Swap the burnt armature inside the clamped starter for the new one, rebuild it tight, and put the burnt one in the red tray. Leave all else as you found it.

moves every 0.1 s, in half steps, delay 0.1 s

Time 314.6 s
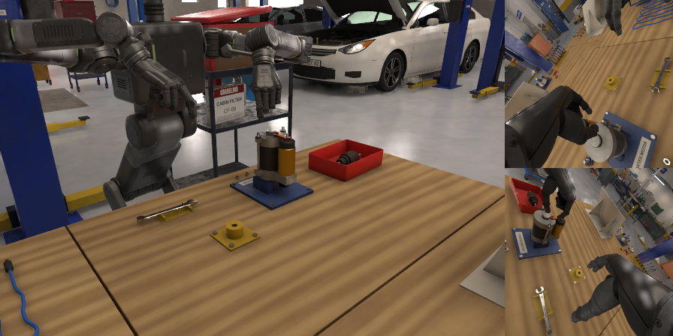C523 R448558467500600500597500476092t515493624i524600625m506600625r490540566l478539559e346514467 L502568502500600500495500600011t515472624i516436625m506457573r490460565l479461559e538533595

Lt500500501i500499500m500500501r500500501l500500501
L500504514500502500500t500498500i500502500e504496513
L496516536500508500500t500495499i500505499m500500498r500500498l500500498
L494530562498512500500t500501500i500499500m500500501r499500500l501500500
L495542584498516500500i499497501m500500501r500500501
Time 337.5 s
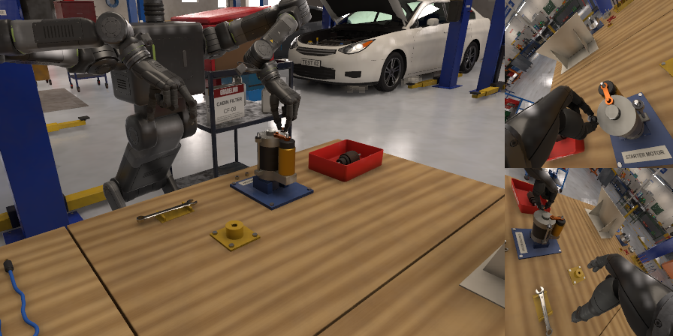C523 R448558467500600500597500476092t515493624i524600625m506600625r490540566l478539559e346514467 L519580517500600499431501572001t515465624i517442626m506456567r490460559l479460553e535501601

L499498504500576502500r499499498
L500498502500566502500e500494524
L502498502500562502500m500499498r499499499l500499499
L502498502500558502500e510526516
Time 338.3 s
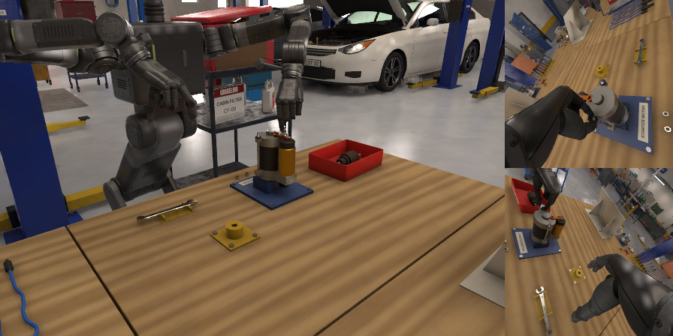C523 R448559467500600500597500476092t515493624i524600625m506600625r490540566l478539559e346514467 L519580517499600499521501598001t515465624i517442626m506455562r490458556l478458551e540512614

L500498502498586500500e504590462
L500498502498598500500t503486495r500499500
L500498502500610500500
L500498502500614500500
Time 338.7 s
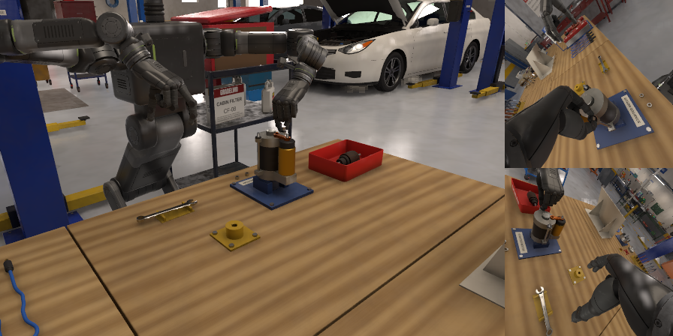C523 R448559467500600500597500476092t515493624i524600625m506600625r490540566l478539559e346514467 L519580517498600500577502564001t515465624i517442626m506455562r490458556l478458551e541529607

L500498502500612500500t502488496i501514495e469502392
L500498502500578500500t500495498i500506498
L500498502500534498500t499500500i500499500
L501498504t499500500i501498500
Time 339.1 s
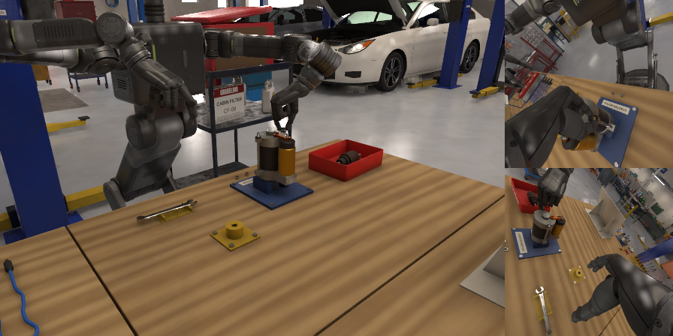C523 R448559467500600500597500476092t515493624i524600625m506600625r490540566l478539559e346514467 L519580517497600501600503497002t517466624i516442626m506455562r490457556l478458551e536531587

L501498504500496498500t499501500i501498500
L501498504500462498500t499501500i500498500
L501500504500418498500t499504500i499495500m500500501e527496583
L501498504500392498500t499505500i499494500m500500502r500500503l500501501
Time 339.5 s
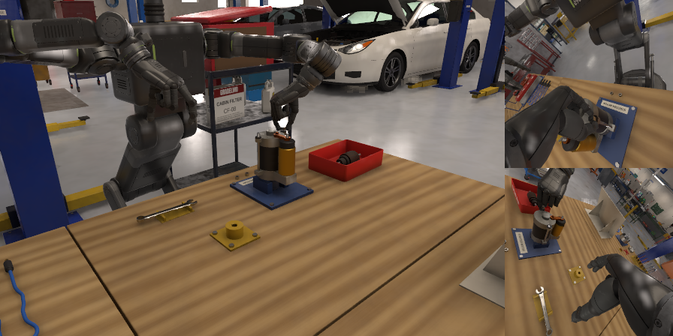C523 R448558467500600500597500476092t515493624i524600625m506600625r490540566l478539559e346514467 L519580517498600501600502497005t516467625i517440626m506455562r490457556l478458551e536531589

L501496506500386500500t499503500i499496500m500501507r500501504l501502505
L499496504498394500500m500503506r500502507l500502504e513472587
L500498502498404500500i499500499m500501507l500500504e506452566
L498498500498414500500m500500505r500501504l501501504
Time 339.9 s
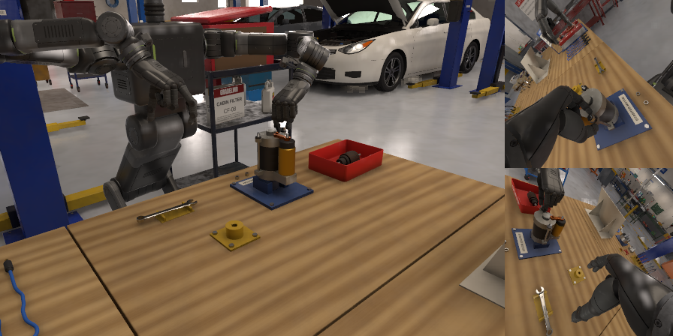C523 R448558468500600500597500476092t515493624i524600625m506600625r490540566l478539559e346514467 L520580517499600501568500573011t515472625i516434626m507457568r490459561l478460555e541528609

L498500502498422500500l501501504
L498496502498428500500i500501500m500500502r500500502
L497498504500430502500i500501500m500499502e499484506
L498498502500426502500r500500501
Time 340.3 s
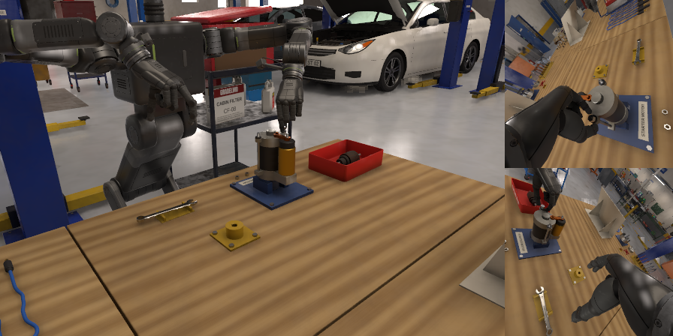C523 R448558467500600500597500476092t515493624i524600625m506600625r490540566l478539559e346514467 L519580517500600499523501597011t515471625i515434625m507457573r490460565l479461559e541519616

L500498502500422500500
L502496500498418498500
L500498500498406500500
L500498498500392500500
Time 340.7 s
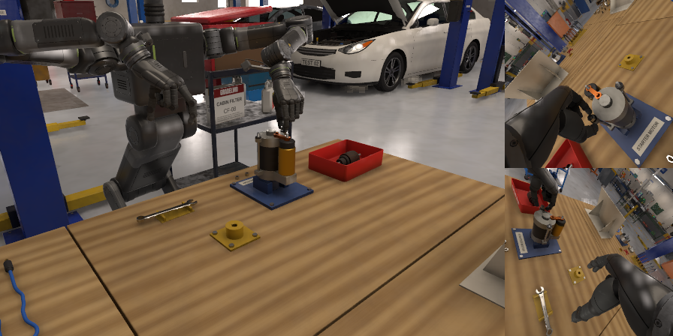C523 R448558467500600500597500476092t515493624i524600625m506600625r490540566l478539559e346514467 L519580518500600499463501593011t515471625i515435625m507456574r490460566l479461559e541518613

L500498500500386500500
L500498500500384500500e473498390
L500500500502384500500e463496387
Re500498500 L498500502502384500500e452474395
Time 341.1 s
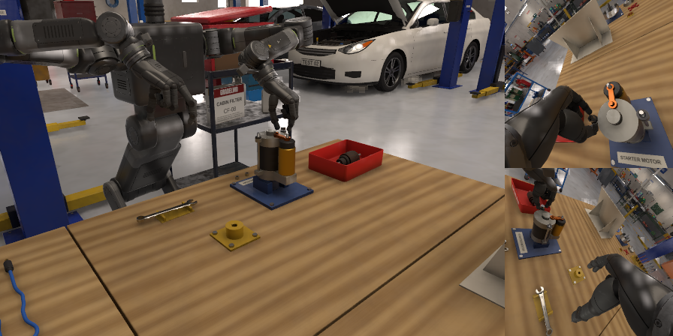C523 R448558467500600500597500476092t515493624i524600625m506600625r490540566l478539559e346514467 L519580517500600498412501548011t515471625i515435625m507456574r490460566l479461559e538519594

L497500504504384501500e443452400
L500498502502384498500t501497500i500501500e441450414
L500500502502384500500t500494500i500504500e445470426
L499498504500388500500e454482444
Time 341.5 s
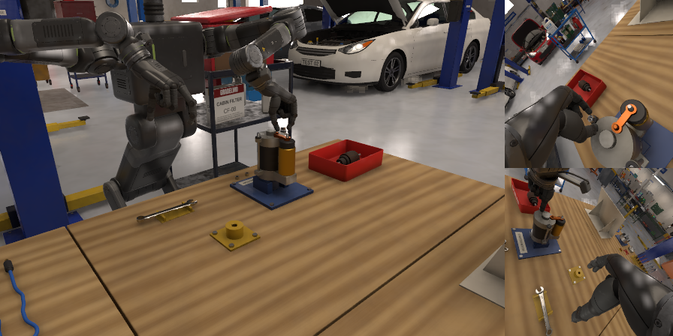C523 R448558467500600500597500476092t515493624i524600625m506600625r490540566l478539559e346513467 L519580517502600500409501458010t515471625i515435625m507456574r490460566l479461559e527511575

L502496502500426500500t500494500i500504500
L502496502500470500500t501494500i501504500
Lt501499499i501505500
Lt501495498i501504499
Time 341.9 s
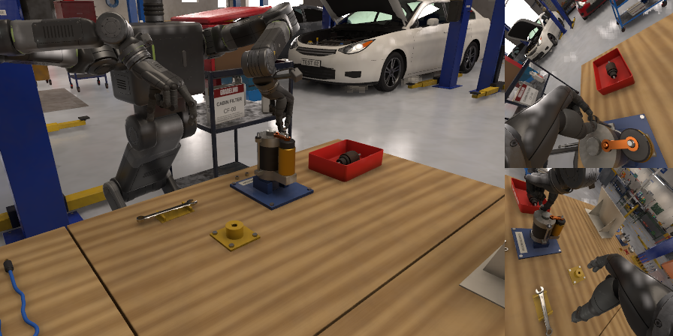C523 R448559467500600500597500476092t515493624i524600625m506600625r490540566l478539559e346514467 L519580517502600501445502417003t514465625i515439626m507456574r490460566l479461559e521509567

Lt501489496i501509497m500500497r500500498l500499498
L500500502500506500500t501483495i502513495r500500497l501500497
L500498502500542500500i502512495m500500497l501499497e504478515
L501498504500586500500i502513495m500500497r500500497l501499497
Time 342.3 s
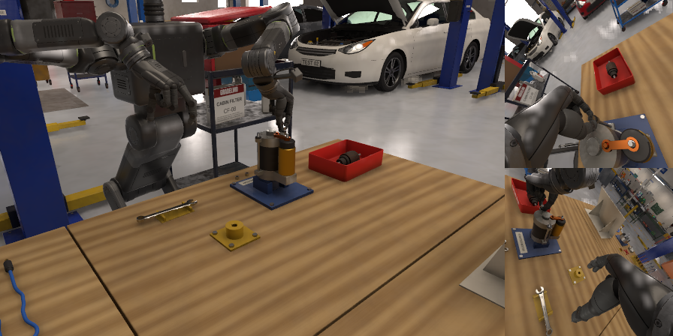C523 R448558467500600500597500476092t515493624i524600625m506600625r490540566l478539559e346514467 L519580517502600501444502417001t515464624i516441625m507456572r490460564l479461558e521509567

L501498504500610500500m500500497r500500497
L501498504500616500500m500500497l500500498e531470562
L501498504498616500500m500500497r500499497l500500498
L501498504498614500500e536480583
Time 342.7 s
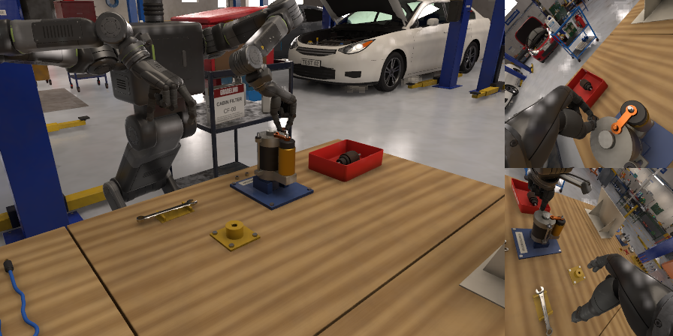C523 R448558467500600500597500476092t515493624i524600625m506600625r490540566l478539559e346514467 L519580517502600500403502475001t514464625i516441625m507456569r490460561l479460555e525503576

L502498502500614500500t503485495m500500497r500499497l500499498
L502498502500614500500e537498601
L502498502500614502500m500500497r500499498l500499498
L502498502500614502500e525508597
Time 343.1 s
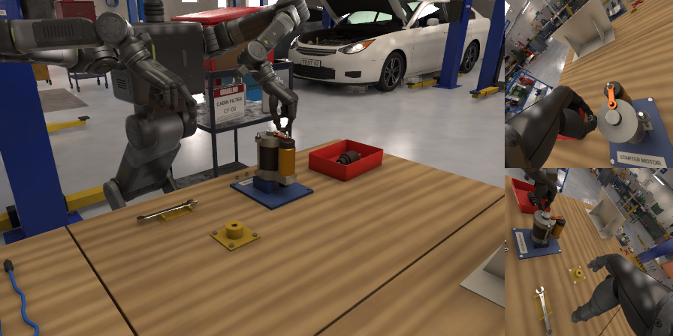C523 R448558467500600500597500476092t515493624i524600625m506600625r490540566l478539559e346514467 L519580517501600499411501545001t514464625i516441625m507456566r490459558l479459552e533500595

L502498502498596502500e511498571
L502500502498574502500m500499499r500499499e500484540
L500500502500562502500
L500498502500558500500
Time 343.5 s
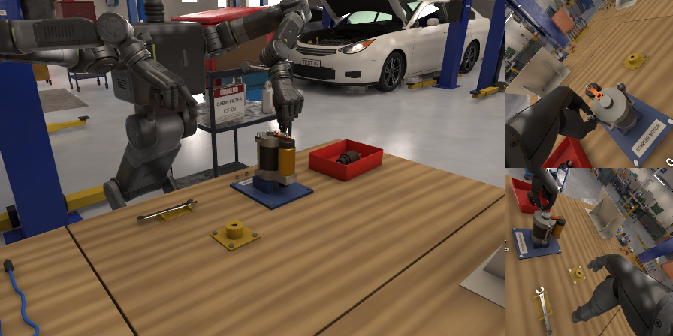C523 R448559467500600500597500476092t515493624i524600625m506600625r490540566l478539559e346514467 L519580517500600499471501596001t515464624i516441625m507455563r490458556l478459551e536500610

L502498500498558500500e511528518
L502498500498556500500e521562520
L502498500498556500500e523580518
L500498500500558500500e520586511
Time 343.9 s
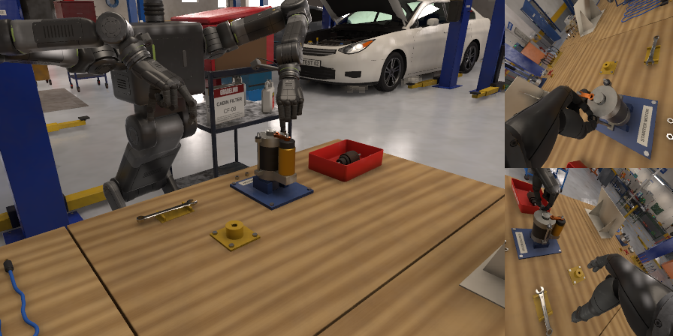C523 R448558467500600500597500476092t515493624i524600625m506600625r490540566l478539559e346514467 L519580517499600499512501599001t515464625i516441625m507455563r490457556l478459551e538505613

L500498500500568500500e515600494
L500498500500580500500e508598473
L500498502500592500500
L500498502500604500500
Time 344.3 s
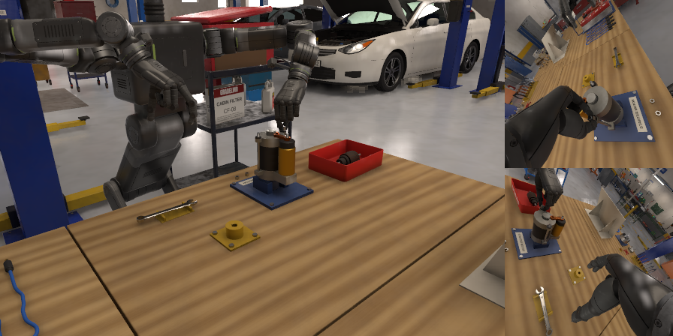C523 R448558467500600500597500476092t515493624i524600625m506600625r490540566l478539559e346513467 L519580517499600500557501582001t515464625i516441625m507455563r490457556l478459551e541524612

L498500500500614500500
L498500500500616500500
L498498502500598500500t500491497i501508497
L498498502500554500500t500498500i500501500
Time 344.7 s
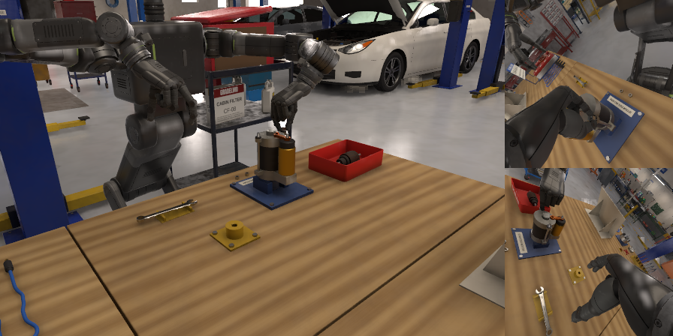C523 R448558467500600500597500476092t515493624i524600625m506600625r490540566l478539559e346513467 L520580517498600501598502518001t516464625i516441625m507455563r490457556l478459551e538531593

Lt500501500i500499500
L499498504t500501500i500498500
L499500504500482498500t500501499i500497500e508492515
L502500502500440498500t500501499i500497500
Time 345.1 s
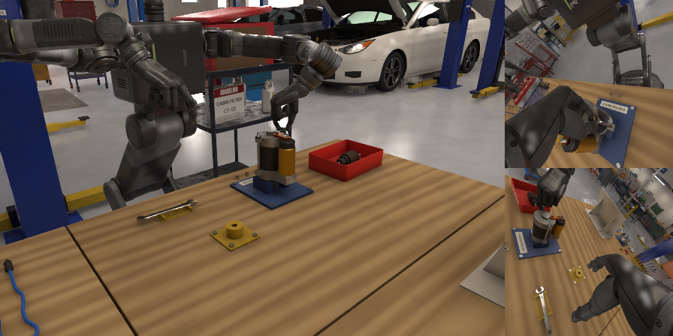C523 R448558467500600500597500476092t515493624i524600625m506600625r490540566l478539559e346513467 L519580517498600501600502494004t516467625i516440625m507455563r490457556l478459551e535532587

L501500504500402498500t499505499i499496500m500501503r500501502l500501501
L501496506500386500500r500501504l500501503e527488612
L501498506498390500500m499501507r500503505l501503504
L500496502498402500500t500501500m499500505r500501506l501501506e508460574
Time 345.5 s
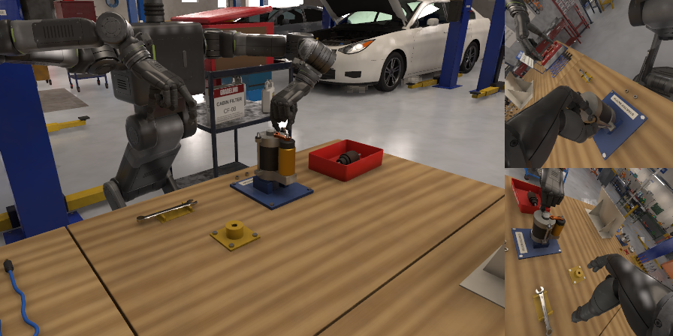C523 R448558467500600500597500476092t515493624i524600625m506600625r490540566l478539559e346514467 L519581517498600501586501551010t515471624i515436625m507455565r490458558l478459552e540530603

L498498500498412500500m499499504l500500504
L498498500498420500500m500500502r500499503l500500502
Re502502500 L497500504500426500500m500500502r500500502l500500502e496456524
L499498504500430500500m500500502e495450507
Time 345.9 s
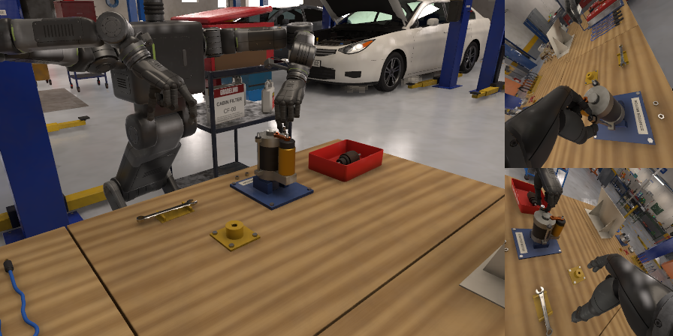C523 R448558467500600500597500476092t515493624i524600625m506600625r490540566l478539559e346513467 L519581517499600499537501593012t515472624i515435625m506456570r490459564l478461557e542522615

L500498502500432500500m500500502r500500502
L498498502500428500500m500500502r500500501e496472487
L500500500500426500500
L502498500498422500500m500500502
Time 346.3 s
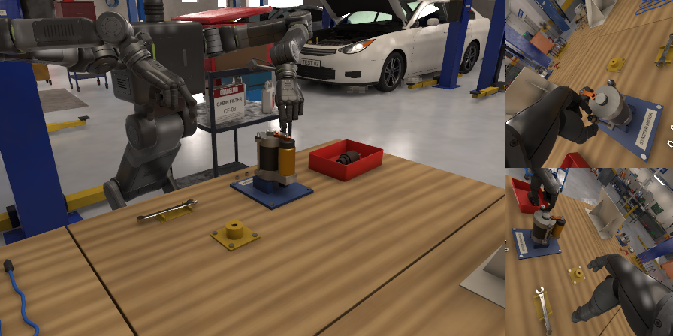C523 R448558467500600500597500476092t515493624i524600625m506600625r490540566l478539559e346513467 L519581518499600499488501599011t515472624i515435625m506456573r490459566l478461559e541514615

L500498500498408500500e493490442
L500496500500394500500
L500496500500386500500
L498498500500384500500e471496392
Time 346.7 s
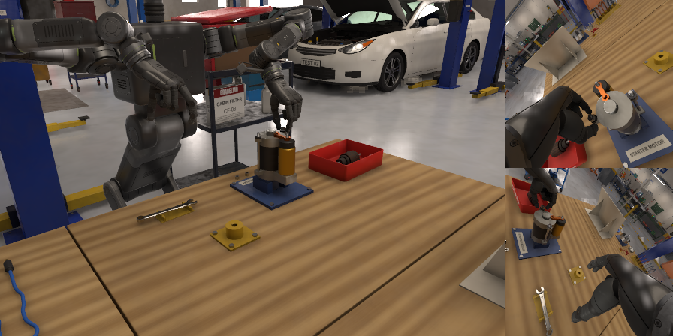C523 R448558467500600500597500476092t515493624i524600625m506600625r490540566l478539559e346513467 L519581517500600498430501571011t515472624i515435625m506456574r490459566l478461559e539512604

L500500500500384498500
L500500502502384500500e457494400
L497500504502382500500e444470404
L500498502502384500500t500498500i500502500e440462416
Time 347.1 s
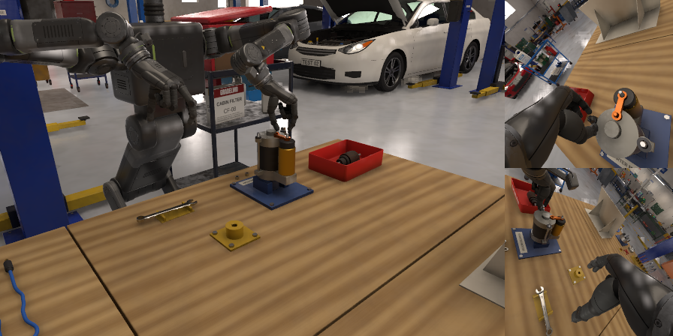C523 R448558467500600500597500476092t515493624i524600625m506600625r490540566l478539559e346513467 L519580517501600498400501496011t515472624i515435625m506456574r490459566l478461559e532512583

L500498502502382500500t500496500i500504500e452492432
L499498504502392502500e462502447
L499500504500432500500t500496500i500504500
L502498502500474500500t501497500i501504500
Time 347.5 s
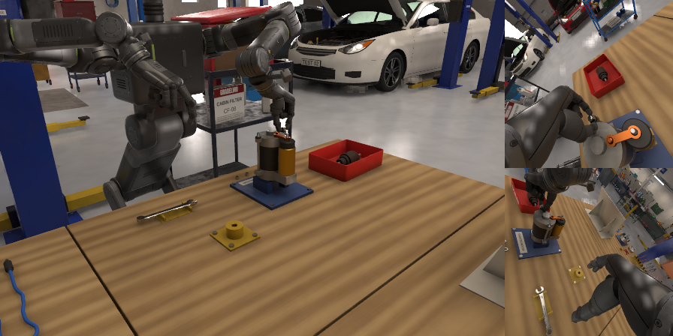C523 R448558467500600500597500476092t515493624i524600625m506600625r490540566l478539559e346513467 L519580517502600500429502430007t515469624i515437625m506456574r490459566l478461559e521509568

L499498504t500497500i500504500
L499498504500508500500t500497500
L500498502498544500500t500496499i500504499m500500499e504480513
L500498502500582500500t501491497i502509497m500500497r500500497l501500498
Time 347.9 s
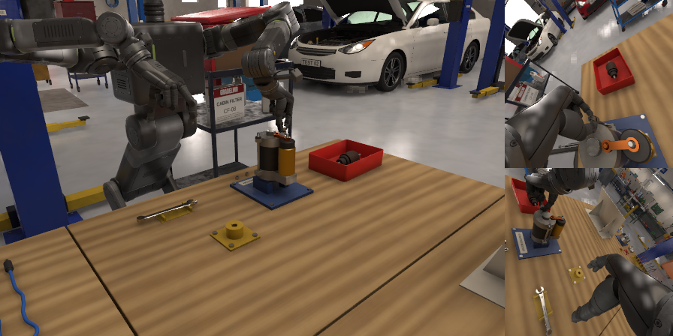C523 R448558467500600500597500476092t515493624i524600625m506600625r490540566l478539559e346513467 L519580517502600501443502418003t515466624i516440626m506456574r490459566l478461559e520509567

L499498504500602500500t501487496i502514495
L499498504500606500500t501488496m500500497l501500497
L502498502500608500500t501487496i502514495m500500497r499500497
L500498502500606500500m500500497l500500498
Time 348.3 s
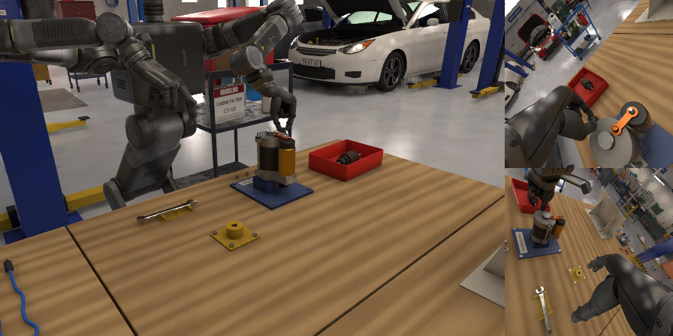C523 R448558467500600500597500476092t515493624i524600625m506600625r490540566l478539559e346513467 L519580517502600500404502471001t515465624i516442625m506456572r491459563l479461557e525503576

L499498504500606502500m500500497r500500497l500500498e537492585
L499498504500606502500m500500497r500499497l500499498
L500498502498606500500e531502596
L499498504498604500500m500500497r500499497l500499498
